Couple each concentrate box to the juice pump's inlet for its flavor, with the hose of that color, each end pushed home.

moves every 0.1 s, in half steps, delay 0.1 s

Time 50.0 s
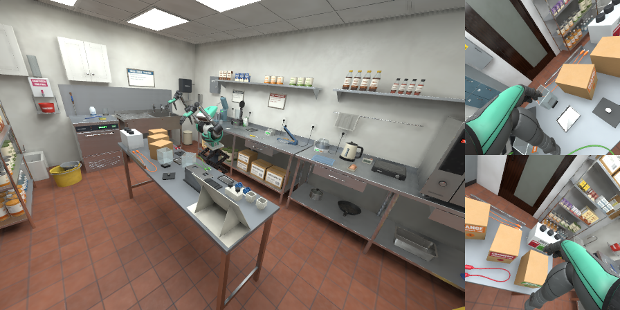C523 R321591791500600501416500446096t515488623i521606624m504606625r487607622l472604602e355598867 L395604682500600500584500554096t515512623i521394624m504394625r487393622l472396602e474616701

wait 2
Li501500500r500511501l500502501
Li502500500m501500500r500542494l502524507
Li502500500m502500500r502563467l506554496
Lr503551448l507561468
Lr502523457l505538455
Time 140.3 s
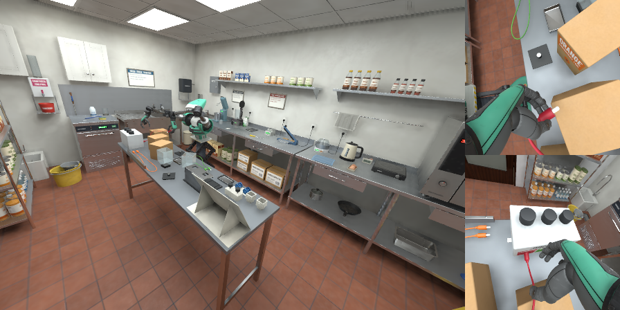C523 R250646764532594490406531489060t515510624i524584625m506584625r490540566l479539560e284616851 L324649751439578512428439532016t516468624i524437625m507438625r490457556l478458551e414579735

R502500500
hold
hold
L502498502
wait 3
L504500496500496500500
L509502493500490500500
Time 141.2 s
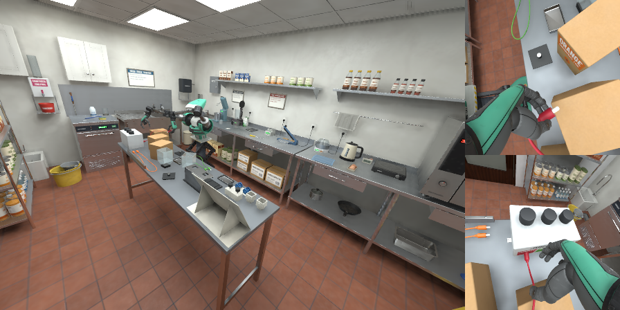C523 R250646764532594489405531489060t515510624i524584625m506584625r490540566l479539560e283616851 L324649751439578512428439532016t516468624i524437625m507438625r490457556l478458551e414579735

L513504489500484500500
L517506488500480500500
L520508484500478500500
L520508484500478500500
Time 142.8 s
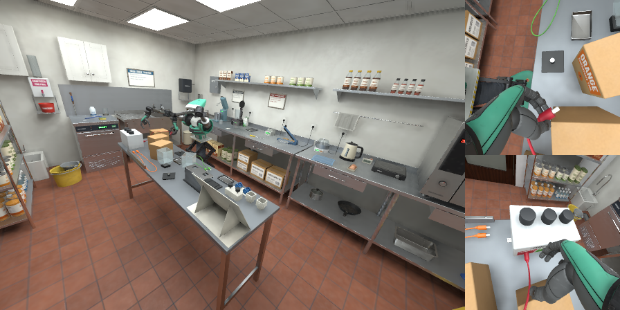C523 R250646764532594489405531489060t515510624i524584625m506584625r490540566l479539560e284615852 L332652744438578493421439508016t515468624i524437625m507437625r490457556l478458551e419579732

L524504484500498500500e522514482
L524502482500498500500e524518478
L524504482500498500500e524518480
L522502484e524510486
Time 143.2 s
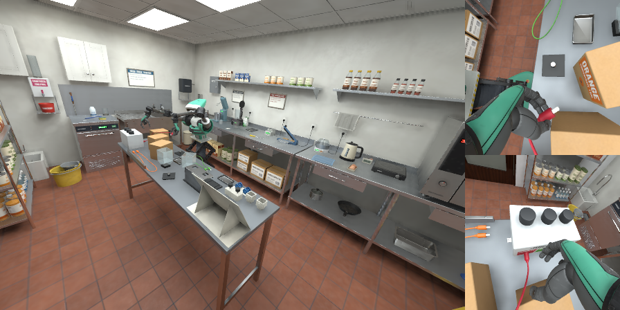C523 R250646764532594489405531489060t515510624i524584625m506584625r490540566l479539560e284616852 L337653741438578492421439507016t515468624i524437625m507438625r490457556l478458551e423581729

L519502488500498500500e519506490
L513500493
hold
hold
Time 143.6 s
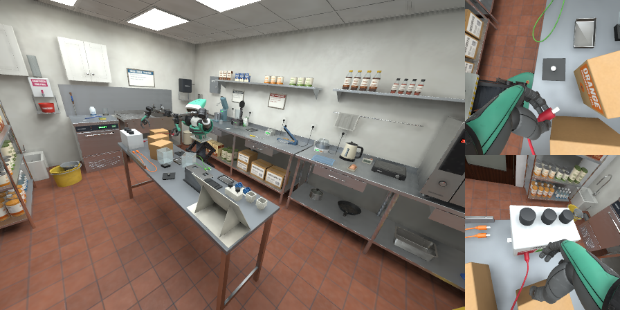C523 R250646764532594489405531489060t515510624i524584625m506584625r490540566l479539560e284615852 L340654738438578491421438506016t515468624i524437625m507437625r490457556l478458551e427583727

hold
R509500491500494500500t500498500i500502500m500502500 L501506506500506500500
R520500478502486500500t500492500i500508500m500508500 L501514512500512498500
R536502464504476500500t500487500i500513500m500513500 L500526522500522498500
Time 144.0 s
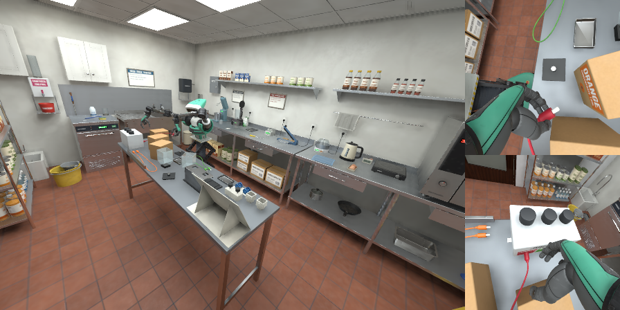C523 R251646764532594490406531488060t515509624i524585625m506585625r490540566l479539560e284615851 L340654738438578491421439507016t515468624i524437625m507437625r490457556l478458551e427583727

R547504451504470500500t500487500i500512500m500512500 L497534532500530498500
R554506443506464501500 L496542538500534498500
R556506442506462503500m500503500 L494546542502536498500
R556506442506462503500 L491550547502538498500
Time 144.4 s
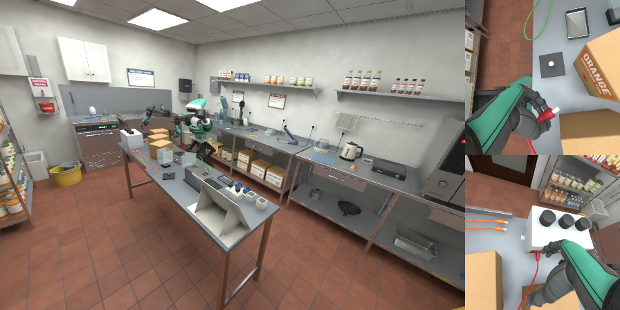C523 R260647755533594500410531470089t515495624i524599625m506598625r490540566l479539560e285615844 L340661745439579503423440521016t515468624i524437625m507437625r490457556l478458551e424585726

R557506440504462502500 L488552555502538496500
R559506440504462502500 L481554564500534498500
R558506442504462502500 L477556570500528498500e434510517
R558506442506462503500 L472554575500522498500e427508525
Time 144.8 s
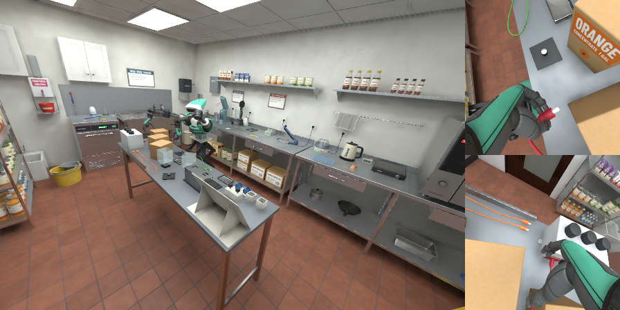C523 R271648743530595512421531448090t515494624i524599625m506599625r490540566l479539560e288615833 L337672756443580519429441539016t515468624i524437625m507437625r490457556l478458551e415588725

R558506442504462502500 L470550575500514500500e422512530
R556504444504462504500 L468544575500508500500e424518530
R551504451504466504500 L470540571e431534521
R540504462502474502500 L474530556e448534513
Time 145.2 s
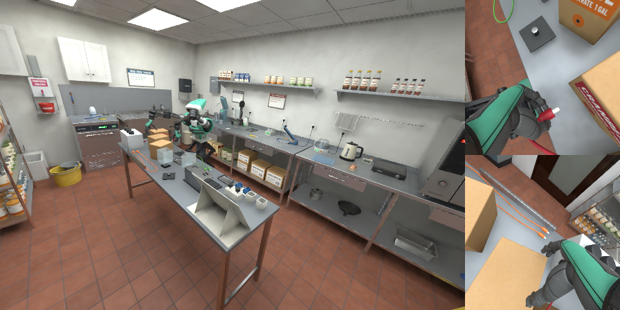C523 R283650732523595523437532429090t515494624i524599625m506599625r490540566l479539560e295615822 L330683772447581525434442547016t515468624i524437625m507438625r490457556l478458551e399591731

R525500474500484502500 L480518536e464520514
R511500487 L490508519
R504500498500498500500
L502498500502500502500t503472489m499513494
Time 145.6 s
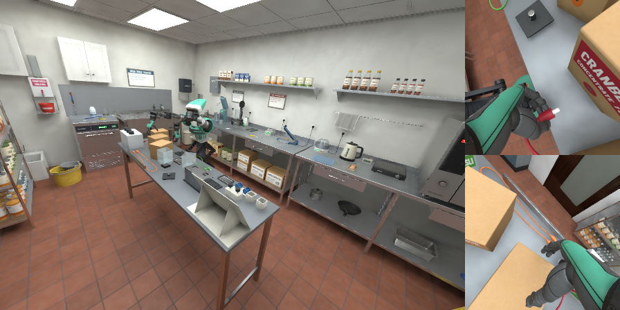C523 R289650726518595527447532422090t515494624i524599625m506599625r490540566l479539560e299615816 L326688780447581525434442548016t514468624i524438625m507437625r490457556l478458551e391596734

hold
hold
hold
hold
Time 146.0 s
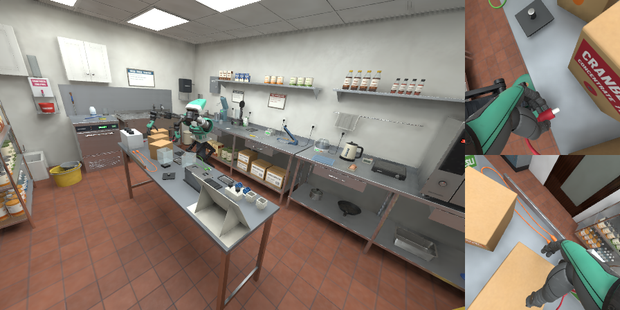C523 R289651726518595527447532422090t515494624i524599625m506599625r490540566l479539560e299615816 L327687780447581526434441547016t514468624i524438625m506437625r490457556l478458551e391596734

hold
R500498502
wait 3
R497506494 L489502489498498500500
R491514489 L479506474498496500500t504472489
R491528487 L468510456498494502500
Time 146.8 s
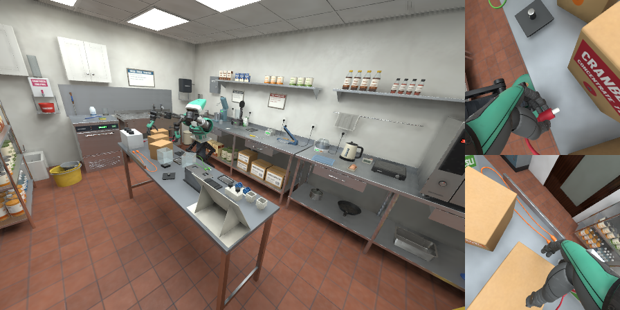C523 R288651726518595527447532422090t515494624i524599625m506599625r490540566l479539560e299615816 L326688779446581525434442547016t514468624i524438625m506437625r490457556l478458551e391596734

R493536491 L461510446498492502500
R496536496 L465508450498494502500e500526484
R498530500 L474502463498496502500e500528484
R502526500 L483500474498496502500e501522486
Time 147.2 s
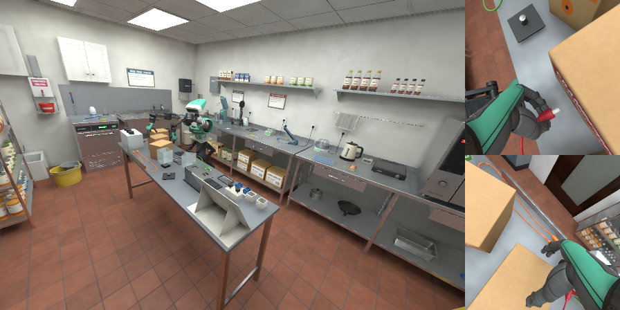C523 R287657724518595527447533422090t515494624i524599625m506599625r490540566l479539560e299618814 L319690769445581522432442545016t514468624i524438625m506437625r490457556l478458551e391600732

R502520500 L486500480e498510496
R500510500 L491500489e500506496
hold
hold
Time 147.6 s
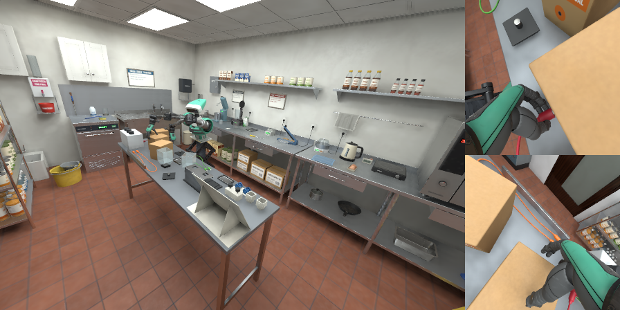C523 R287661724518595527447532422090t515494624i524599625m506599625r490540566l479539560e299620815 L316690765444580520432442544016t514468624i524438625m506437625r490457556l478458551e391603730

hold
L498500498500498500500
L495498493
L495498491
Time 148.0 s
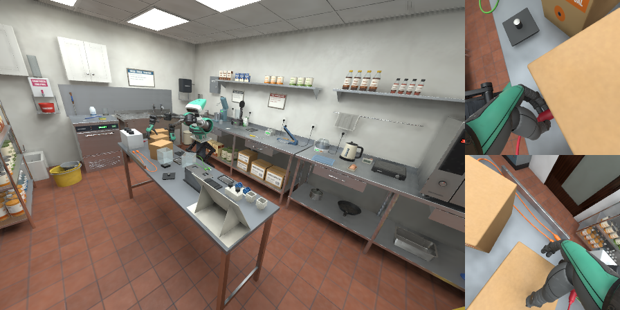C523 R287662724518595527447532422090t515494624i524599625m506599625r490540566l479539560e298620815 L315690764444580519432442544016t514468624i524438625m506437625r490457556l478458551e391603730

L495500493
L495500493
L495500493
L495498491t505472489
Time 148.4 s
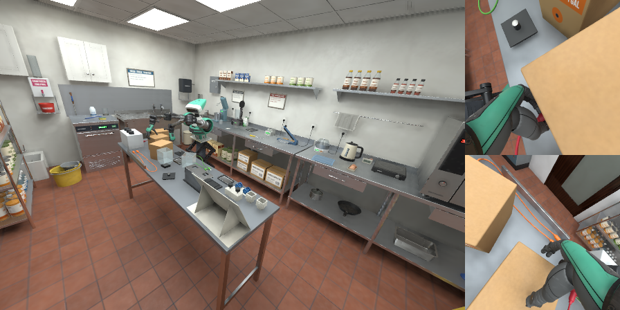C523 R287662724518595527447532422090t515494624i524599625m506599625r490540566l479539560e298620815 L314690763444581520432442544016t514468624i524438625m506437625r490457556l478458551e391604730

L493498489
R500500500
hold
hold
hold
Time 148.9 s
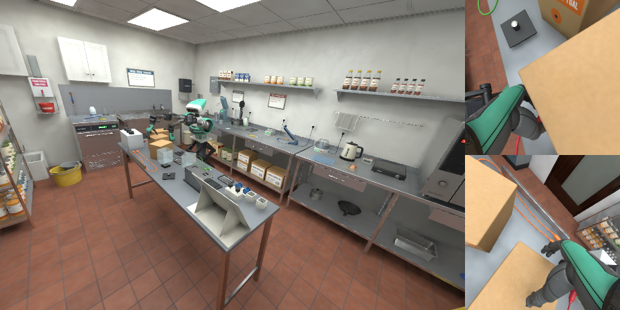C523 R287661724518595527447532422090t515494624i524599625m506599625r490540566l479539560e298620815 L314690762444581520431442544016t513468624i524438625m506437625r490457556l478458551e391604729

R502500502
R503500506
R505500509
R505500509 Lt507472489
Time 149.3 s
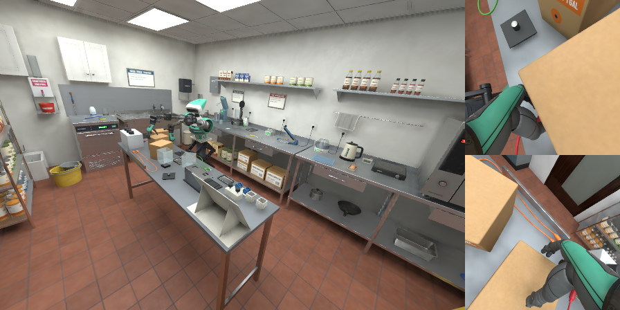C523 R288661725518595527447532422090t515494624i524599625m506599625r490540566l479539560e298620815 L314690762444581520431442544016t513468624i524438625m506437625r490457556l478458551e391604729

R505500509
R505500509
R505502509
R507502511
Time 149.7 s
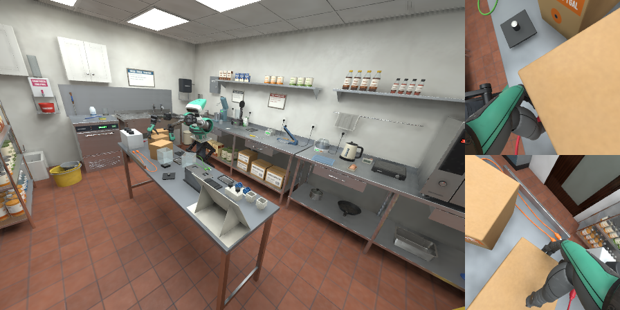C523 R289661727518595526447532422092t515494624i524601625m506601625r490540566l479539560e296620818 L314690762444581520431442544016t514468624i524438625m506437625r490457556l478458551e391604729

R498500500500500500500 L500500500500500500500
Ri500496501m500496501
Ri499495501m500495501
R502500500
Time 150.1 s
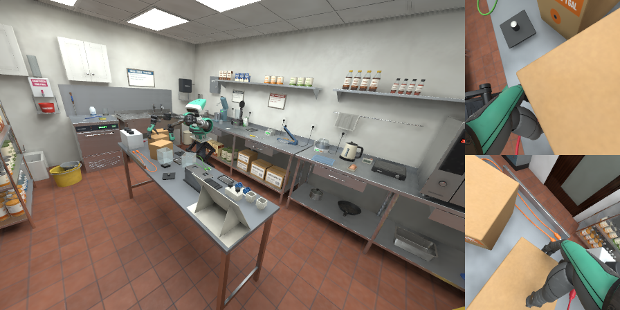C523 R289661727518595526447532421091t515494624i524600625m507600625r490540566l479539560e296620818 L314690762444580520432442544016t515468624i524438625m506437625r490457556l478458551e391604729

hold
Ri500498501
R502500502i500498501
R504500504
R505500509
Rm499497500
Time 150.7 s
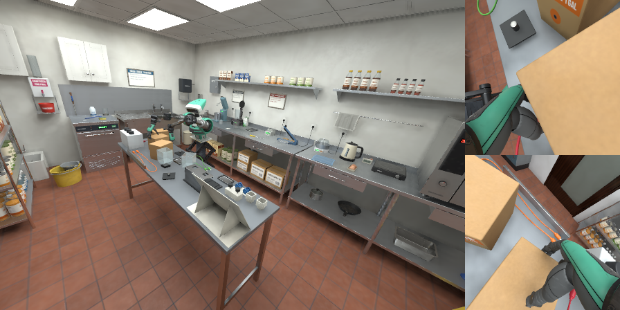C523 R289661727518595526447531421091t515494624i524600625m507600625r490540566l479539560e296620818 L314690762444581520432442544016t515468624i524438625m507437625r490457556l478458551e391604729

Ri500496501
Ri500495501m499494500
hold
Ri500494501 Lt506470487i497515494m499514493
Rm500494501 L498498498
Ri500494501m500493501 L497498494
L493498489
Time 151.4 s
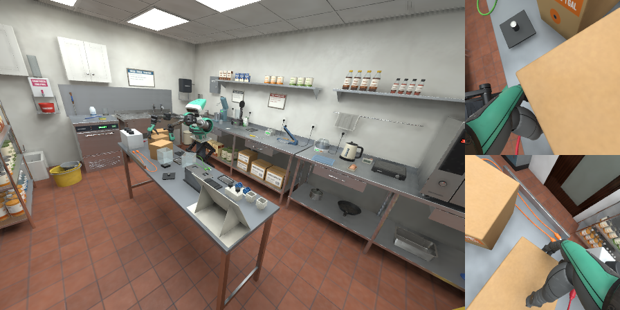C523 R289661727518595526447531421092t515494624i524601625m506601625r490540566l479539560e295620819 L314690762444581520432442544016t514468624i523438625m506437625r490457556l478458551e391604729

Ri500493501 L490498485
Rm500492501 L488498483t508469487m499515493
Ri499492502m500491501 L488498483
R504502504502500498500i499491502 L488498485
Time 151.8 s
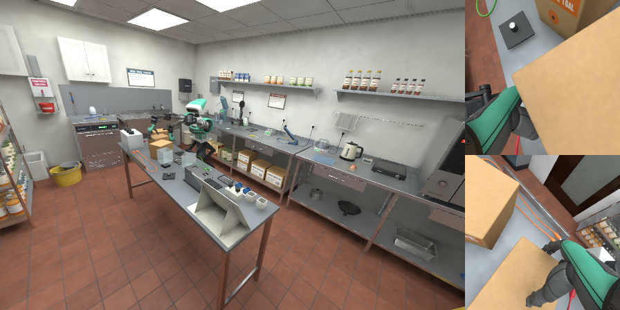C523 R289661727518595526447531421093t515494624i524602624m506602625r490540566l479539560e295620819 L313690761445581521431442544016t512468624i522438625m506436625r490457556l478458551e391605729

Ri499490502m499490501 Lt507470487i499514495
Rm499489500
Ri499489502
Rm500488500 Lt509467485i499516494m500517492
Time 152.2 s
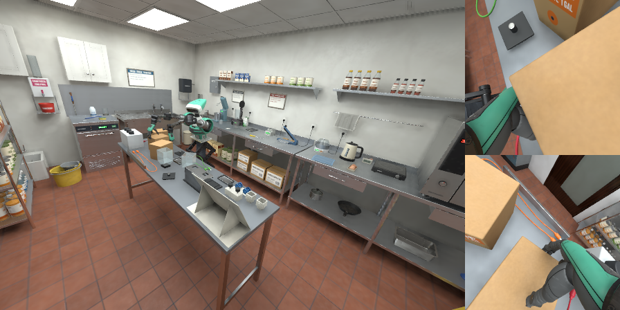C523 R289661727518595526446531421093t515494624i524602625m506602625r490540566l479539560e295620819 L313690760445581521431442544015t510467624i522438625m505436625r490457556l478458551e391605729

Ri500489503m500488501 L495498493t510464482i499518493m500519491
Ri500488503m500488501 L498498500t508470487i499514495m500515493
L500498502t503488497i499505499m500506498
Ri499488502m500488501 L500498504t499501500i499499500m499500500
